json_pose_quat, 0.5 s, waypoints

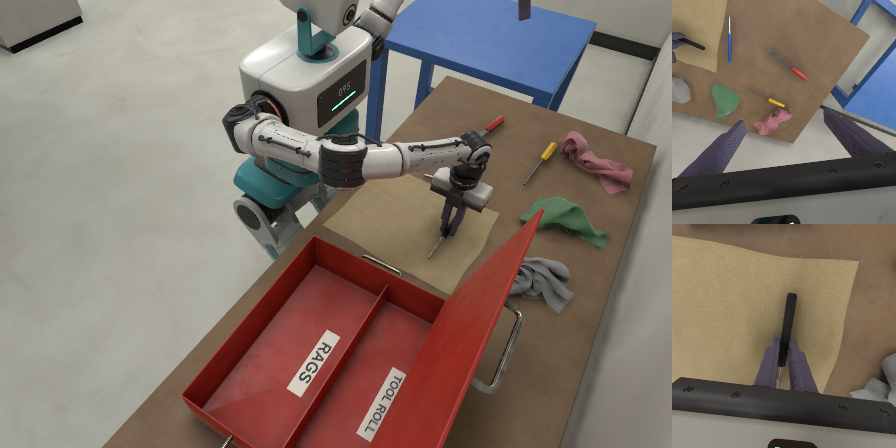R 503 -32 17, 0 0 -100, 100 2 0, 15. L 406 333 429, 25 18 -95, -57 82 0, 128. Base. Camera 704 -803 904, -38 53 -76, 81 59 1
{"right": {"position": [0.503, -0.032, 0.017], "rotation": [0.000, -0.700, -0.714, -0.001], "gripper": 0.015}, "left": {"position": [0.406, 0.333, 0.429], "rotation": [0.150, -0.296, 0.942, 0.047], "gripper": 0.128}, "base": [0.000, 0.000, 0.000]}

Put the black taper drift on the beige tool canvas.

{"right": {"position": [0.503, -0.032, 0.016], "gripper": 0.030}}
